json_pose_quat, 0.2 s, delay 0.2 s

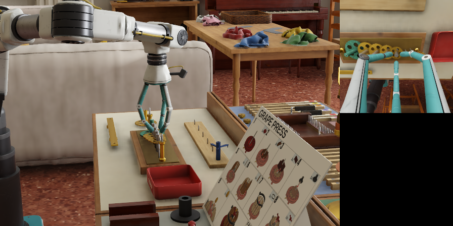R 511 -319 111, -1 0 -100, -61 -80 0, 25, tips 0 -19 200, 16 10 200, -17 9 200. Camera 84 -1964 616, 26 93 -26, 96 -28 -2
{"arm": {"position": [0.511, -0.319, 0.111], "rotation": [0.000, 0.948, -0.320, -0.003], "gripper": 0.025, "thumb": [0.000, -0.019, 0.200], "index": [0.016, 0.010, 0.200], "middle": [-0.017, 0.009, 0.200]}}

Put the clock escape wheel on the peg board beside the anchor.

{"arm": {"position": [0.512, -0.319, 0.087], "rotation": [0.000, 0.948, -0.319, -0.003], "gripper": 0.026, "index": [0.017, 0.010, 0.200], "middle": [-0.016, 0.009, 0.200]}}
